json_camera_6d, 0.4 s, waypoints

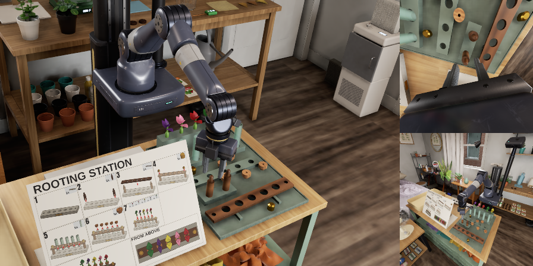R 39 112 1406, -8 81 58, 92 29 -28, 38. Base. Camera 1019, 8 -81 -58
{"arm": {"position": [0.039, 0.112, 1.406], "rotation": [0.394, -0.509, 0.765, 0.916, 0.287, -0.281], "gripper": 0.038}, "base": [0.000, 0.000, 0.000]}

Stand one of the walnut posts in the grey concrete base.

{"arm": {"position": [0.032, 0.155, 1.436], "rotation": [0.397, -0.509, 0.764, 0.914, 0.289, -0.283], "gripper": 0.038}, "base": [0.000, 0.000, 0.000]}
